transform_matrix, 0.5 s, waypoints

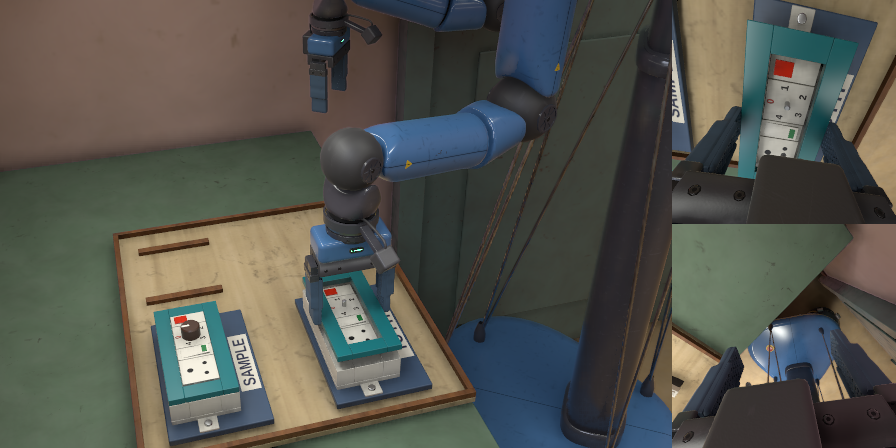R 461 -4 148, 0 0 -100, 0 -100 0, 94. L 248 501 86, 0 0 -100, -81 -59 0, 85. Base. Camera -25 1311 775, 28 -79 -55, -94 -34 0
right matrix: 1.000 0.000 0.000 0.461 0.000 -1.000 0.000 -0.004 0.000 0.000 -1.000 0.148; gripper: 0.094
left matrix: 0.590 -0.807 0.004 0.248 -0.807 -0.590 0.001 0.501 0.001 -0.004 -1.000 0.086; gripper: 0.085
base: 0.000 0.000 0.000

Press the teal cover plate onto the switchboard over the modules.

left matrix: 0.585 -0.811 0.005 0.248 -0.811 -0.585 -0.005 0.502 0.007 -0.001 -1.000 0.072; gripper: 0.075
